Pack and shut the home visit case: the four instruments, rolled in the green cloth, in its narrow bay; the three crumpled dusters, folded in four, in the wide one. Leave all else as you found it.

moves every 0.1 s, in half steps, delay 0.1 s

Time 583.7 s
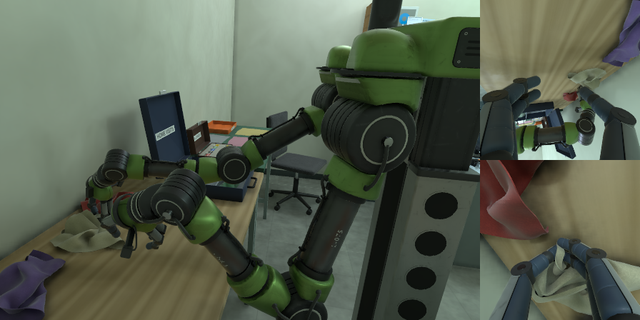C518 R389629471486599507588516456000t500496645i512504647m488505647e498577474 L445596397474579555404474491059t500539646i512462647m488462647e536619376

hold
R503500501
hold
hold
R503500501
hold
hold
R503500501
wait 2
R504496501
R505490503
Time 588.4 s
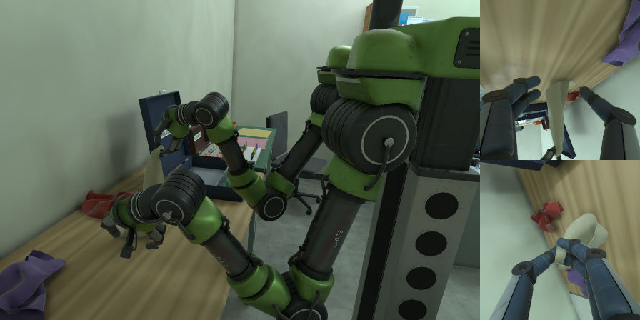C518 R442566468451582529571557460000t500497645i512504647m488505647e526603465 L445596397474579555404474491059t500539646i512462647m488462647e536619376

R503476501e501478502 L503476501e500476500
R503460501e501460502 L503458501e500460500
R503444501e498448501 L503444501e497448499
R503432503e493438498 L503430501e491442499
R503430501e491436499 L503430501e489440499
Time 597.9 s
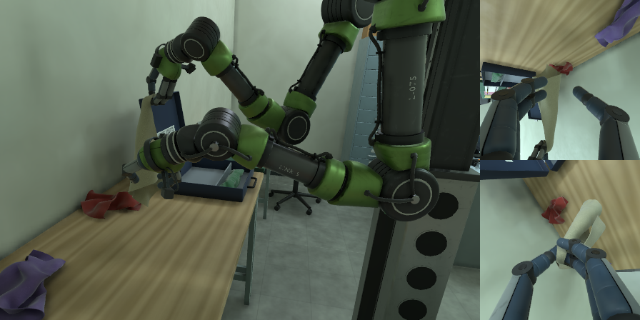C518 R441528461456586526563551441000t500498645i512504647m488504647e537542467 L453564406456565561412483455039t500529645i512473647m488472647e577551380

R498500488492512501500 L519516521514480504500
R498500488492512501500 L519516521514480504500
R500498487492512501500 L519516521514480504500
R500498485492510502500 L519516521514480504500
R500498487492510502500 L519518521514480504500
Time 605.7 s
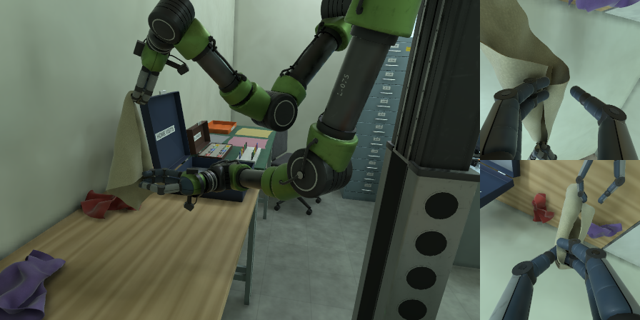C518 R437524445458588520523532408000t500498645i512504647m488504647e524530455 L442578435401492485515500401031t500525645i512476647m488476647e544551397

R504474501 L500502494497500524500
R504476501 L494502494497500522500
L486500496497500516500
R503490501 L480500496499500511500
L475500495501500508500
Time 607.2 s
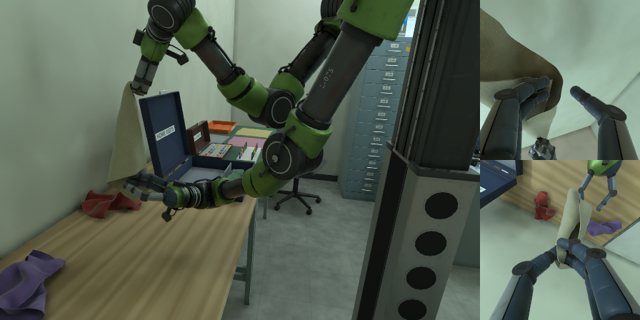C518 R437518444457588520523532408000t500498645i512504647m488504647e523528453 L433579432406469486515500401031t500525645i512476647m488476647e532546406

L503494501
L503490501
L505484503499500498500
L505480503501500497500
L507476502
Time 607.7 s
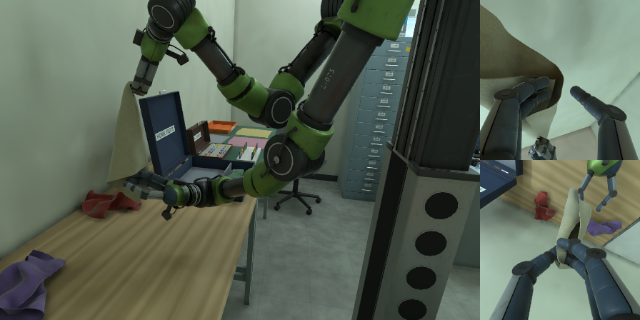C518 R437519445457588520523532408000t500498645i512504647m488504647e523528453 L433577432406469486515500401031t500525645i512476647m488476647e532546406

L506476500501500497500
L505474503
L505476503499500498500
L505476503499500498500
L505476503
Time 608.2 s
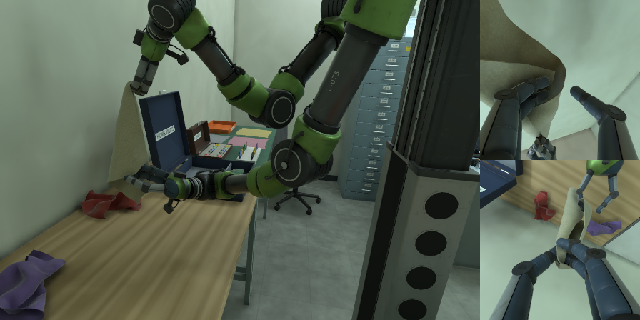C518 R437518444457588520523532408000t500498645i512504647m488504647e523528453 L434573433405471486515500401031t500525645i512476647m488476647e536548402

L505478503
L505482503
L505488503500500500500
hold
hold
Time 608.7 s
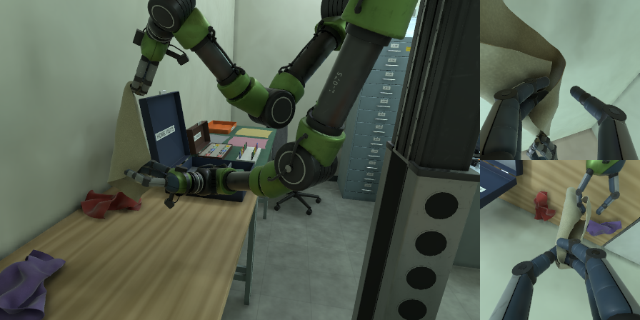C518 R437518444457588520523532408000t500498645i512504647m488504647e523528453 L434570433405472486515500401031t500525645i512476647m488476647e538549401

hold
hold
L502498499
hold
hold
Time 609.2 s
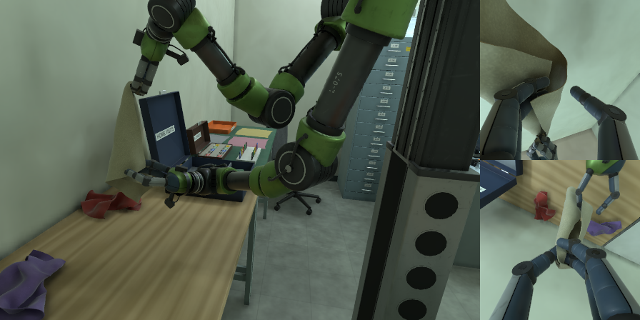C518 R437518444457588520523532408000t500498645i512504647m488504647e523528453 L434570433405472486515500401031t500525645i512476647m488476647e538549401

hold
hold
hold
hold
hold
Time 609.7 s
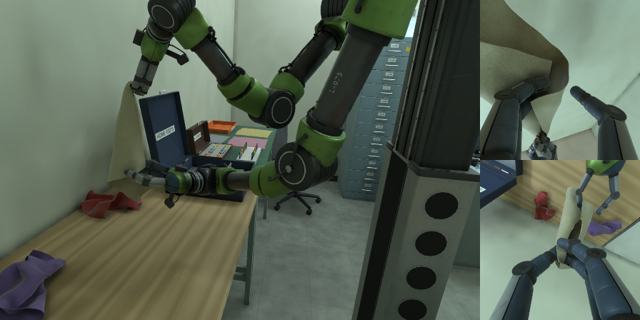C518 R437518444457588520523532408000t500498645i512504647m488504647e523528453 L434570433405472486515500401031t500525645i512476647m488476647e538549400

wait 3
L504496501501502496500t500496500i500505500m500505500
L507494502502502493500m500506500
L513492502502504487500t500495500i500505500
L517490501501506485500t500495500i500505500m500506500
L517488501502508480500t500495500i500505500
L517488501502508480500t500499500i500501500m500502500
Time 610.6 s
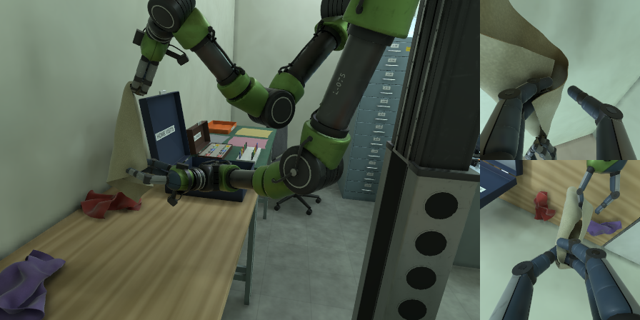C518 R437519445457588520523532408000t500498645i512504647m488504647e523528453 L435569433403478487513500401021t500520645i512481647m488482647e541550398

L515488501501508483500t500495498i500504498m500505498
L513492502500506487500t500498500i500502500m500501500
L509494501t500495499i500504499m500504499
Lt500492497i500507498m500507498
Lt500501501i500500501m500499500
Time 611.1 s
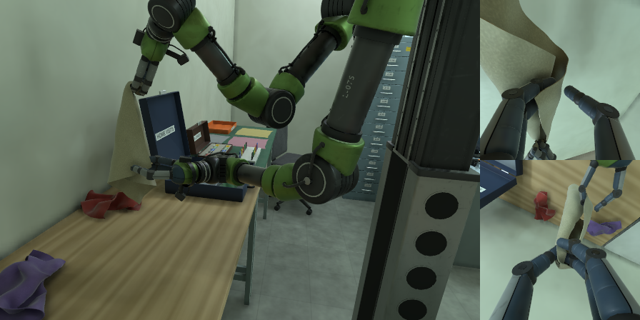C518 R437518444457588520523532408000t500498645i512504647m488504647e523528453 L438567433401489492508500400010t500514645i512486646m488487646e546552392

Li500498501
hold
hold
hold
hold
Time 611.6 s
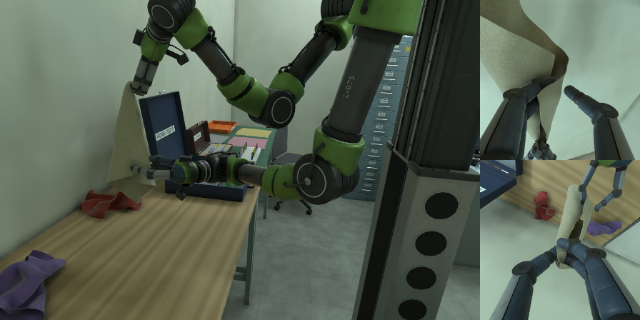C518 R437518444457588520523532408000t500498645i512504647m488504647e523528453 L438567433401489492508500400012t500515646i512486647m488486646e546552392

hold
L506498500499502498500
L508496498501504497500
L511496496501508496500
L515496493501510496500
L515496493501512496500
L517496493500512494500
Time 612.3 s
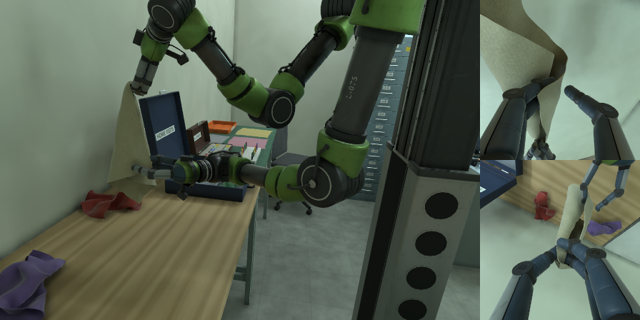C518 R437518444457588520523532408000t500498645i512504647m488504647e523528453 L439567433401491496504500400012t500515646i512486647m488486646e549553389

L517496495500512494500
L517496495500512494500
L515496495499512496500
L511496496
L508496498499506498500
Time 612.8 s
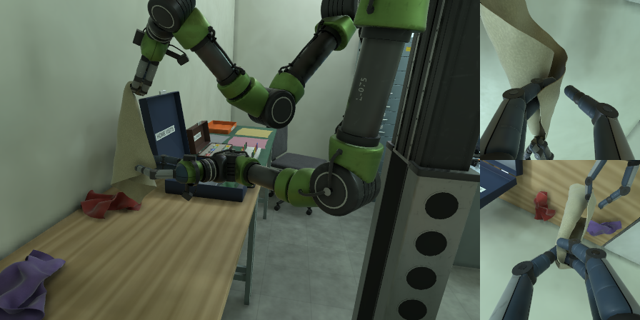C518 R437518444457588520523532408000t500498645i512504647m488504647e523528453 L442567432400495504496500400012t500515646i512486647m488486646e554553383

hold
hold
hold
hold
hold
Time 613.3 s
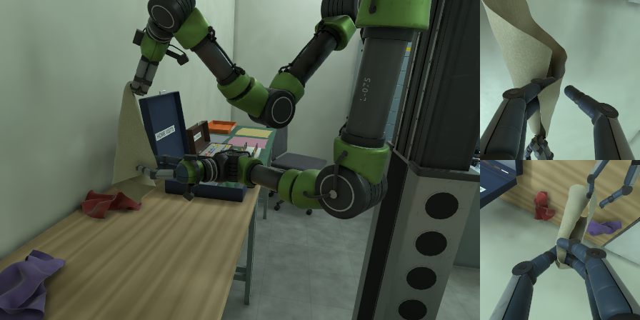C518 R437518444457588520523532408000t500498645i512504647m488504647e523528453 L442566431400496507493500400012t500515646i512486647m488486646e555554381

hold
hold
hold
hold
hold
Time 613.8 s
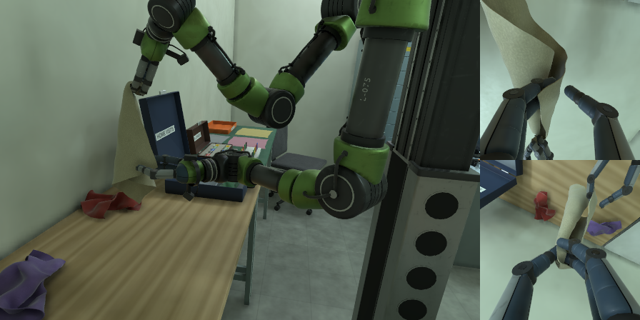C518 R437518444457588520523532408000t500498645i512504647m488504647e523528453 L442566431400496507493500400012t500515646i512486647m488486646e555554381

hold
Lt500499500i500501500
Lt500495500i500505500m500504500
hold
Lt500495500i500505500m500504500
Lt500495500i500505500m500504500
Lt500495500i500505500m500504500
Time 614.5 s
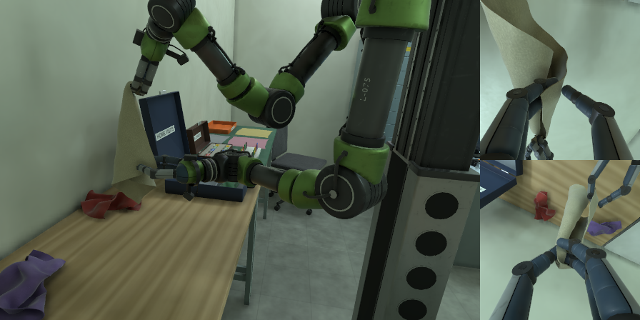C518 R437518444457588520523532408000t500498645i512504647m488504647e523528453 L442566431400496507493500400004t500511646i512490647m488489646e555554381

Lt500495500i500505500m500504500
Lt500494500i500506500m500505500
Lt500493499i500507499m500505500
Lt500497499m500506500
Li500505498m500507499
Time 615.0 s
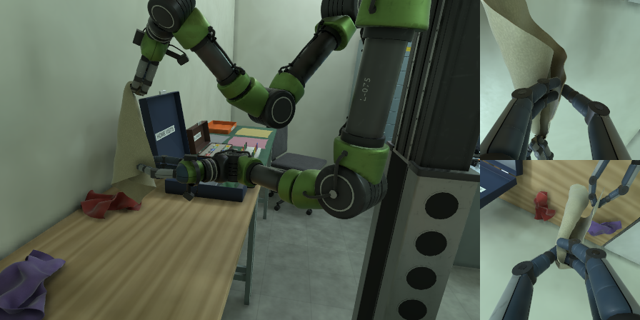C518 R437518444457588520523532408000t500498645i512504647m488504647e523528453 L442566431400496507493500400000t500508648i512493649m488492648e555554381

Lt500494498i500505498m500504499
Lt500481491i500514493m500512494
Lt500471483i500522488m500520489
Lt500466476i500528483m500526484
Lt500467477i500527484m500525485
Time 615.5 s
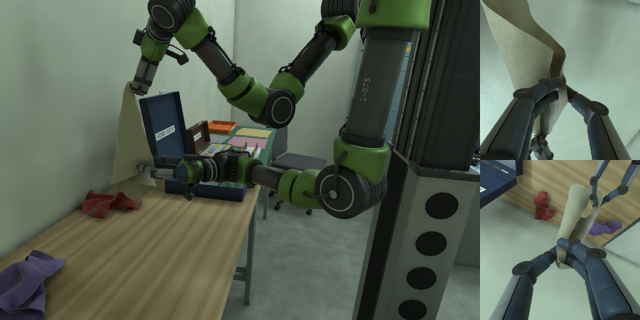C518 R437518444457588520523532408000t500498645i512504647m488504647e523528453 L442566431400496507493500400000t500506647i512495647m488494647e555554381

Lt500469479
hold
Li500524486
hold
hold
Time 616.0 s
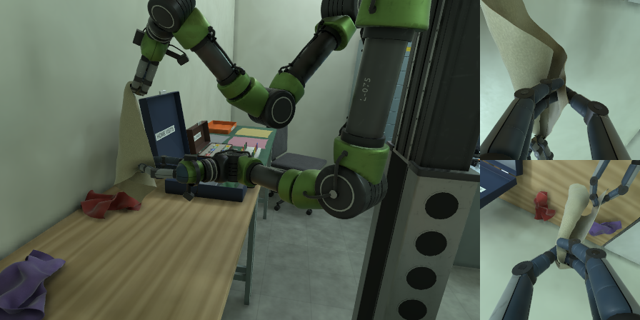C518 R437518444457588520523532408000t500498645i512504647m488504647e523528453 L442566431400496507493500400000t500504645i512497646m488495646e555554381

hold
hold
hold
hold
hold
hold
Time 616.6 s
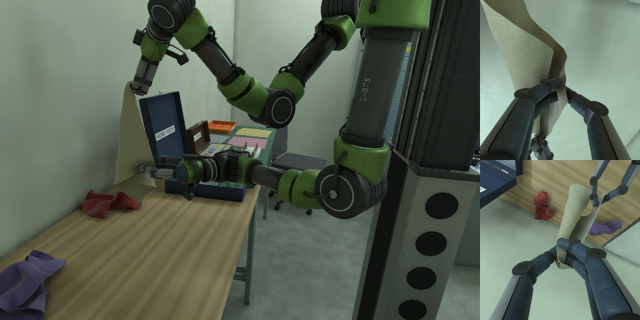C518 R437518444457588520523532408000t500498645i512504647m488504647e523528453 L442566431400496507493500400000t500504645i512497646m488495646e555554381

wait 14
R505500503500498500500 L504498499500502500500
R506502505 L505498496499506498500
R509506510502494499500 L506496494498512494500
R512508513504492499500 L505496490496518493500
R516512516506488498500 L507496487494524489500
R518514517506486500500 L508496485494528487500
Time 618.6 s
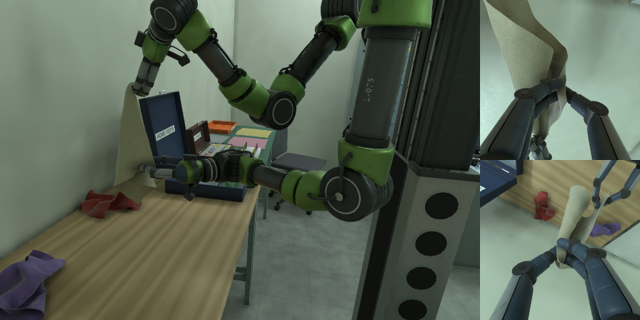C518 R438519445457588520526533409000t500498645i512504647m488504647e524530454 L443566431401499512488500401000t500504645i512497646m488495646e558554379

R519516519506484500500 L509496482494530487500
R519518521506484500500 L509494482492532488500
R517518522508484499500 L509494482492532488500
R517518522508484499500 L509494482492532488500
R519518521508484499500 L510494484490532488500
